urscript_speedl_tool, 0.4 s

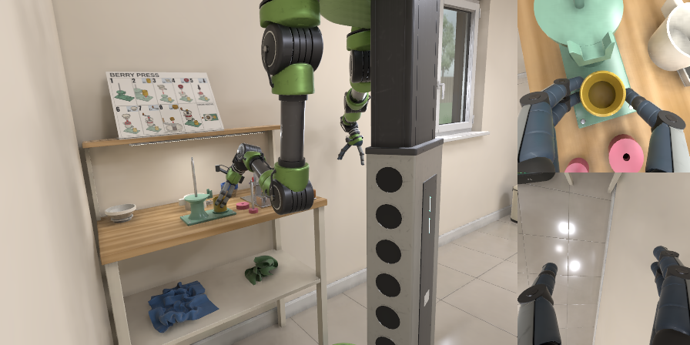R 521 280 1716, -21 98 1, -67 -15 73, 126, tips 0 -75 146, 12 74 147, -12 74 147. L -180 319 1160, -55 83 -11, -17 2 99, 52, tips 0 34 145, 12 -34 147, -12 -35 147. Base. Camera 1255, -1 18 98, 100 7 0

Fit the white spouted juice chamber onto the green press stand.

speedl(in_tool([0.000, 0.000, 0.000, 0.00, 0.00, 0.00]), a=5) # right
rq_move(0) # right
set_thumb([0.000, 0.000, 0.000]) # right
set_index([0.000, 0.000, 0.000]) # right
set_middle([0.000, 0.000, 0.000]) # right
speedl(in_tool([0.006, -0.001, -0.030, 0.00, 0.00, 0.00]), a=5) # left
rq_move(129) # left
set_thumb([0.000, 0.012, 0.003]) # left
set_index([0.000, -0.009, 0.000]) # left
set_middle([0.000, -0.005, 0.000]) # left
set_base([0.000, 0.000, 0.000])
